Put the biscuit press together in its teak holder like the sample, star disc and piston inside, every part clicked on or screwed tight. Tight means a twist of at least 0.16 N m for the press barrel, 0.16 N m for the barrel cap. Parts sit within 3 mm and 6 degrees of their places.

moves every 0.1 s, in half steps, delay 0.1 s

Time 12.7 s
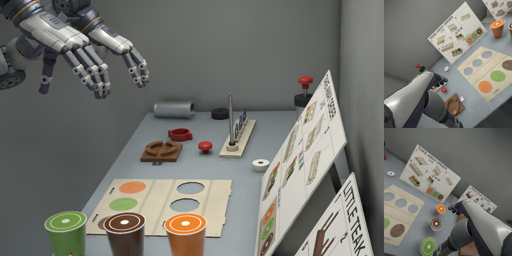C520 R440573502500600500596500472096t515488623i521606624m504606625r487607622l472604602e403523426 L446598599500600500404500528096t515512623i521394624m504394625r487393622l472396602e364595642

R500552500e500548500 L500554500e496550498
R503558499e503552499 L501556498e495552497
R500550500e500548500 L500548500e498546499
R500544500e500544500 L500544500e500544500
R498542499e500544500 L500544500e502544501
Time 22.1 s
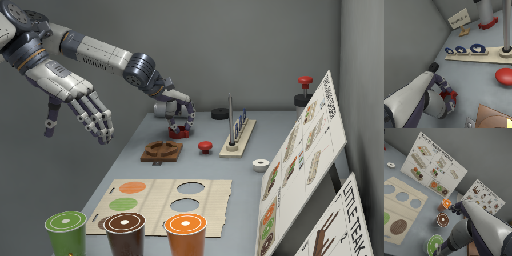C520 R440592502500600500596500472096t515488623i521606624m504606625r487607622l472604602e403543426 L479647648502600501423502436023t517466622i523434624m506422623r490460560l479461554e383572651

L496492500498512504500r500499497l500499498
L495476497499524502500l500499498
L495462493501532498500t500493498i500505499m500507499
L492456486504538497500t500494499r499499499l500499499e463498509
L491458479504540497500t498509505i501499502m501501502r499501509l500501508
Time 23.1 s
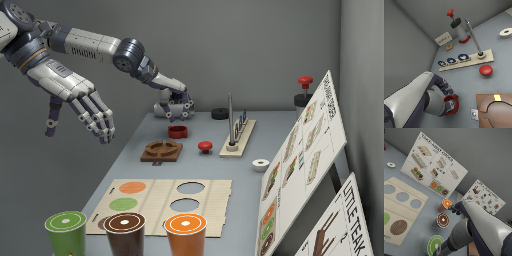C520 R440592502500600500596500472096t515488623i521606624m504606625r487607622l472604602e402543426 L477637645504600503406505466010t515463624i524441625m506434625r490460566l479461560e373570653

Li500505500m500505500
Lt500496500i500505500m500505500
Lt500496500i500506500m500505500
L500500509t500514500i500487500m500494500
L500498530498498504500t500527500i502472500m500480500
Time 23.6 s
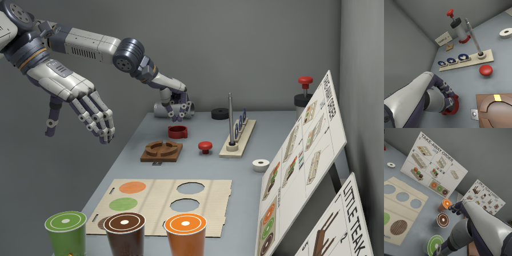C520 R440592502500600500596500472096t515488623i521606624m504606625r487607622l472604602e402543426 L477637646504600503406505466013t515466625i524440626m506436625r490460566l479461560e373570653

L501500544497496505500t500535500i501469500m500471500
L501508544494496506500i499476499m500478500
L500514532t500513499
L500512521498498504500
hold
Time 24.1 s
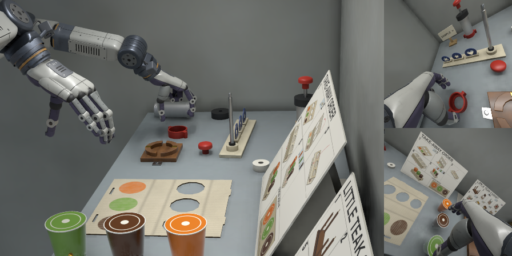C520 R440592502500600500596500472096t515488623i521606624m504606625r487607622l472604602e402543426 L477638654500600500407500464071t515496624i524410625m506410625r490460566l479461560e374570652

hold
L500500500
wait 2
L500516500
L501532498
L501542498
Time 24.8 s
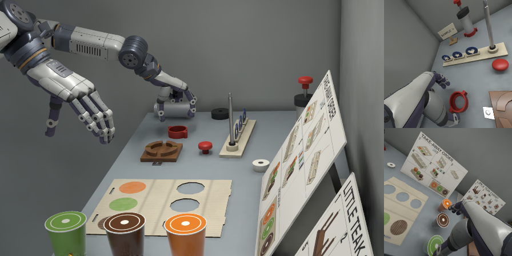C520 R440592502500600500596500472096t515488623i521606624m504606625r487607622l472604602e402543426 L477641654500600500407500463072t515496624i524410625m506410625r490460566l479461560e375570652

L502540501t500494500i500506500m500505500
L499534502
L500524500t500494500i500506500m500505500
Lt500495500i500505500m500505500
Lt500495500i500505500m500505500
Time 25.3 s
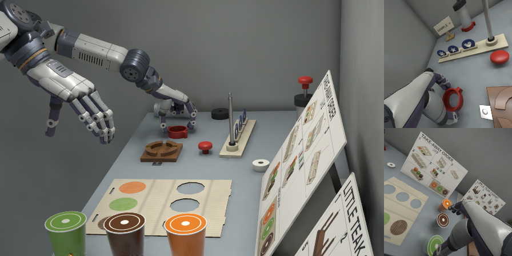C520 R440592502500600500596500472096t515488623i521606624m504606625r487607622l472604602e402543426 L477649654500600500407500463060t515490624i524416625m506415625r490460566l479461560e377571652

L500500500t500496500i500505500m500505500
Lt500496500i500505500m500505500
Lt500501500i500501500m500501500
Lt500493500i500502500m500503499r500500499l500500499
Lt501485498i499506499m500506498r500500497l500500497
Lt501479497i499508499m500508498l501500497
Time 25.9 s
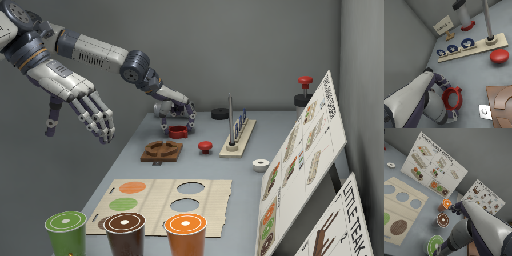C520 R440592502500600500596500472096t515488623i521606624m504606625r487607622l472604602e402543426 L477649654500600500407500463051t515487624i524421625m506420625r490460565l478461559e377571652

Lt501481497i499509499r500500497
L499490497501504498500t501481497i499511499m500510498r500500497l501499498
L498472492501512498500r500500497l501500498
L494460478502522496500r500500497l500500498
L488458464502532496500i499510499r500500497l500500498
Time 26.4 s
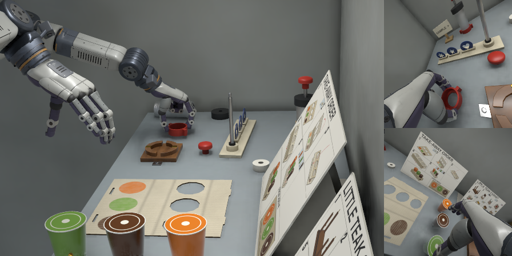C520 R440592502500600500596500472096t515488623i521606624m504606625r487607622l472604602e402543426 L477645652501600501404501471050t515486624i524421625m506421625r491460560l479460555e374570652

L485464453503538495500
L484470446503540495500r500499498l500499498e470500504
L484476443503540495500
L482482442501538494500
L480488441501538494500t502480497r499499499l500499499
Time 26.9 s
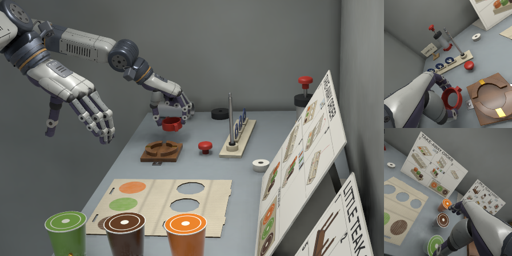C520 R440592502500600500596500472096t515488623i521606624m504606625r487607622l472604602e402543426 L473637639507600502400506504050t515486624i524421625m506421625r491459557l479459552e367569653

L481492439501540494500
L482498437501540494500
L483506440500540496500r500499499
L483514447498536495500
L487520461498532495500
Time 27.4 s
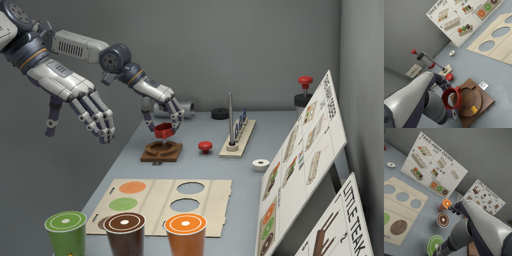C520 R440592502500600500596500472096t515488623i521606624m504606625r487607622l472604602e402543426 L469637624512599500408511537050t515486624i524421625m506421625r490458556l478458551e365569653

L491522475499524497500
L496514486499514497500
L498508492500506500500
hold
hold
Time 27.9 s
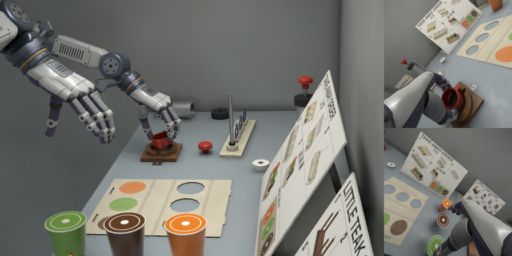C520 R440592502500600500596500472096t515488623i521606624m504606625r487607622l472604602e402543426 L467641620514599498413513548050t515486624i524421625m506421625r490458556l478458551e366569653

hold
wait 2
L499506502496500500500
L497512501
L497514501496500500500
L497510501
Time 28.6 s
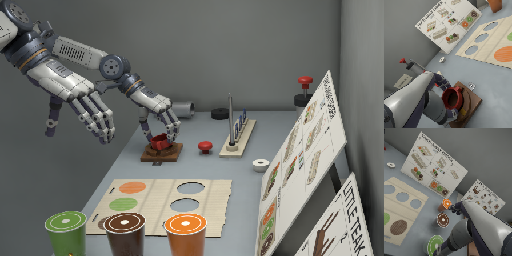C520 R440592502500600500596500472096t515488623i521606624m504606625r487607622l472604602e402543426 L467643620514599496413514548050t515486624i524421625m506421625r490458556l478458551e366570653

L497508501499500502500
L496504500502500505500
L501506498505500516500
L508510498504500525500
L510508499503500520500
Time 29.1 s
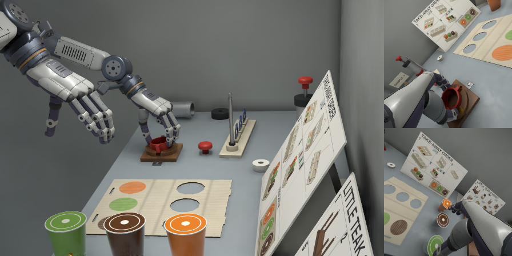C520 R440592502500600500596500472096t515488623i521606624m504606625r487607622l472604602e402543426 L467645620502600497412503548050t515486624i524421625m506421625r490458556l478458551e370570653

L504504500501500510500
hold
hold
hold
Lt500490499i500505499m500505499
Lt501500500i500501500m500501500
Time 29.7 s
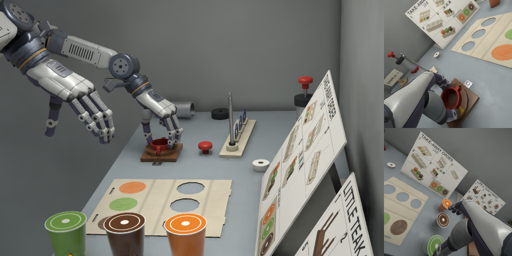C520 R440592502500600500596500472096t515488623i521606624m504606625r487607622l472604602e402543426 L467645620500600498412501548050t515486624i524421625m506421625r490458556l478458551e372570653

Lt500502500i500498500m500498500
Lt500503500i500496500m500496500
L500492500503500499500t500504500i500494500m500494500r500501502l500501502
L501486498r500503503l500502504
L501482498503500499500t500502500m500498500r500501506l500501503
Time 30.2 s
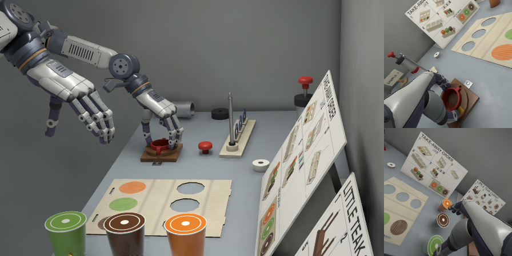C520 R440592502500600500596500472096t515488623i521606624m504606625r487607622l472604602e402543426 L467644620500600499412500548060t516491624i524416625m506416625r490459557l478459553e372570653

L501482498t499493500i500506500m500506500r500500508l501501506
L500486500t500494500i499503500m500503500
L500492500t501477497i499511499m500510498r500500501l501500502
L500498500t500496500i500505500m500505500r500500501l500500501
Lt499498500i500505500m500504500
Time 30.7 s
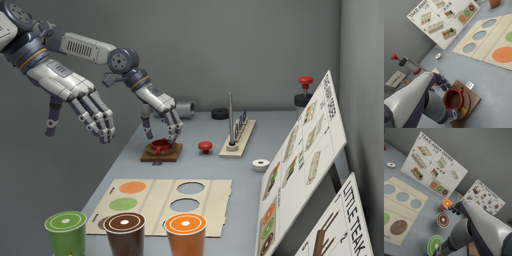C520 R440592502500600500596500472096t515488623i521606624m504606625r487607622l472604602e402543426 L467641620500600500412500548039t516477624i523423625m506422624r490460565l479460559e371570653

L500504500t500497500i500503500m500502500
L500504500t502476494i499512498m499511497r500500498l500500498
L500508500t500494499i500504499m500503499r500500499l501500500
L500514500t499509502i501497501m500499502r500500501l500500501
L500522500i501494501
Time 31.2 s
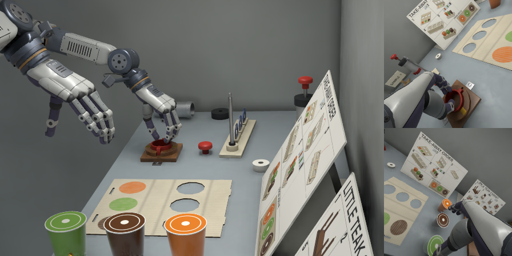C520 R440592502500600500596500472096t515488623i521606624m504606625r487607622l472604602e402543426 L467642620500600500412500548022t516467622i523431624m506429623r490460565l479461559e371570653

L500526500m500498501
L497536501t500507501i500496501
L496544503t500507500i500495501m500496501
L495544504t500509501i500493502m501495502
Lt501508500i501491502m501494502
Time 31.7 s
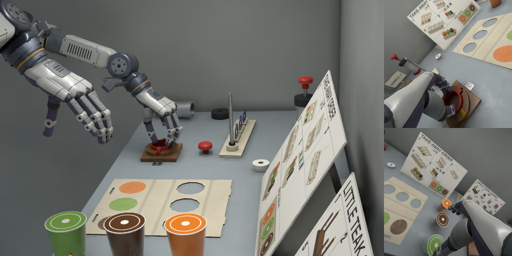C520 R439591501500600500596500472096t515488623i521606624m504606625r487607622l472604602e403543426 L468644619503600499412504548030t514476624i523432623m506430623r490460566l478461560e372570653

Lt501509501i501490503m501493503
Lt501510501i501488503m501492503
Lt501510501i501487503m501491503
L495532504t501511501i501485503m501490503
L495512504t502512501i501484503m500489503e496506503
L495494504t502525500i501472501m500478502
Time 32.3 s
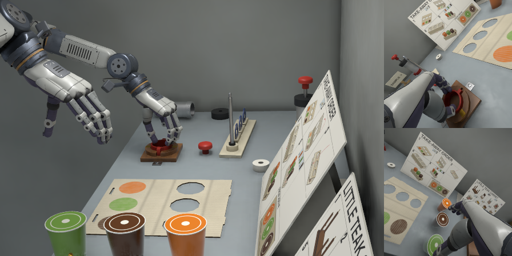C520 R440592502500600500596500472096t515488623i521606624m504606625r487607622l472604602e402543426 L468643619503600499412503548034t515476623i523427625m507427625r490460566l478461560e372570653

L498476504t502528500m500478502
L495460504t501529499i500497499m500492499
L496452500t499504500i500508500m500505499
L498464499t499491500m500508499
Lt499488501i500504500
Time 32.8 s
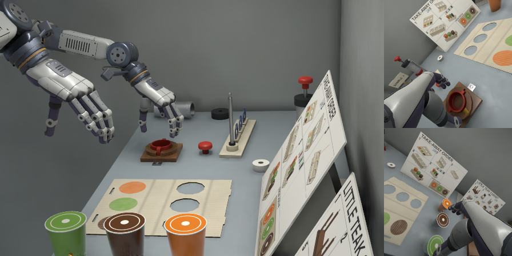C520 R440591502500600500596500472096t515488623i521606624m504606625r487607622l472604602e402543426 L467635620500600500412501548070t515499624i524414625m506414625r490460566l478461560e369570653

hold
hold
Lt500498500
Lt500499500
Lt500502501i499497501m499505499
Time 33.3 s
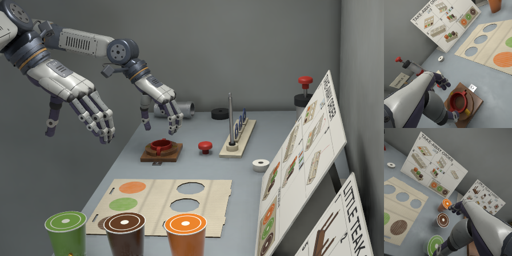C520 R440592502500600500596500472096t515488623i521606624m504606625r487607622l472604602e402543426 L467635620500600500412500548061t515491624i524415625m507415625r490460566l478461560e370570653

Lt500509501i496490501m498521490
Lt500516500i494484500m499534472
Lt500517498i493484498m501532457
Li495491497m502518466
Lt500506498m501506483
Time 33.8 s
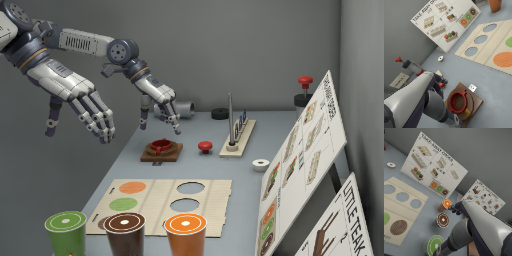C520 R440592502500600500596500472096t515488623i521606624m504606625r487607622l472604602e402543426 L467635620500600500412500548069t515510624i516396624m506455583r490460566l478461560e370570653

Lm500502493
Lt500501500m500500495
hold
hold
hold
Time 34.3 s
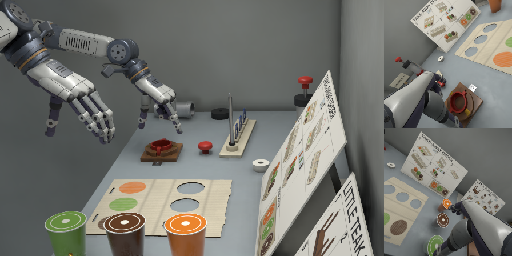C520 R440592502500600500596500472096t515488623i521606624m504606625r487607622l472604602e402543426 L467635620500600500412500548072t515512623i515395623m506456575r490460566l478461560e370570653

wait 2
L518498508503498499500t500487501i499519502
L539496517504494497500
L562494528507492495500t500487501i500515501
L577494534510490494500i500511500
L589492538512488495500t500495499i500512500
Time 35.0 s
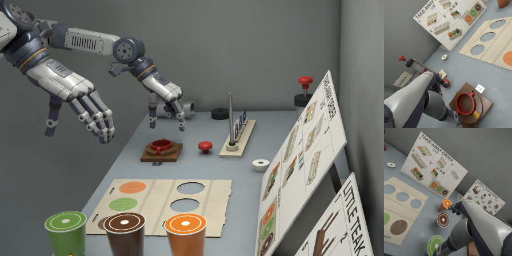C520 R440592502500600500596500472096t515488623i521606624m504606625r487607622l472604602e402543426 L476634624502600503410501544047t515497625i515414625m506456575r490460566l478461560e378571652

L592490537512488495500t500490500i500511500
L593488538513488493500t500489500i500512500
L592490540513488493500t500490500i500513500
L592490540512486495500t500491500i500506500
L592492540514486496500t500490500i500505500
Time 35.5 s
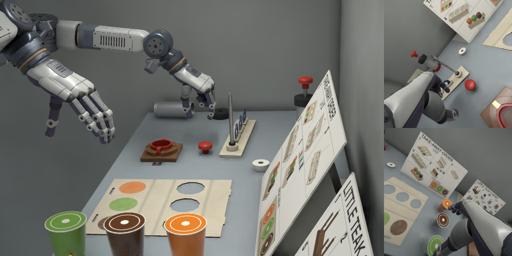C520 R440592502500600500596500472096t515488623i521606624m504606625r487607622l472604602e403543426 L500632635505599514406500535025t515485625i515433626m506456574r490460566l478461560e396574646

L589494538514488496500t500489500
L584498535514490496500t500498499i500503499e578502454
L565500527509492496500t501487496i502515495m500500498r500500498l501500499
L545500518507494495500t500495500i500501500m501500500r500500499l501500500
L523502513t501486497i502511497m500500499r500500499l500500499
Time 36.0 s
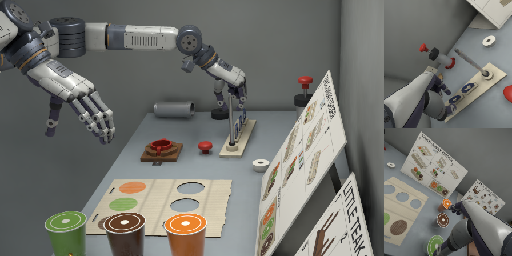C520 R440592502500600500596500472096t515488623i521606624m504606625r487607622l472604602e403543426 L519631643506597523403500526005t515470623i516444623m506456573r490460565l479461559e413575636

L511500506504498497500t503473489i505523488m500500497r500500497l500500497
Lt500503501i499494501m500500501r500500501l500500501
L503500499m500500502l500500501
hold
hold
